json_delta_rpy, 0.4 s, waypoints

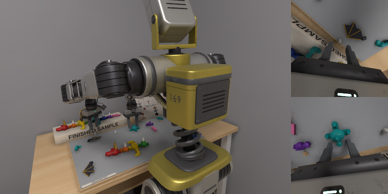R 522 -51 33, 0 0 -100, 10 100 0, 43. L 578 191 69, -1 0 -100, -50 86 0, 39. Base. Camera -405 377 516, 83 -48 -27, -51 -86 -4

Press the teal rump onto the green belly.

{"right": {"position": {"x": 0.2, "y": 0.0, "z": -2.8}, "rotation": {"roll": 0.0, "pitch": -0.1, "yaw": 0.0}, "grip": 0.00}, "left": {"position": {"x": 0.0, "y": -0.1, "z": -0.1}}}
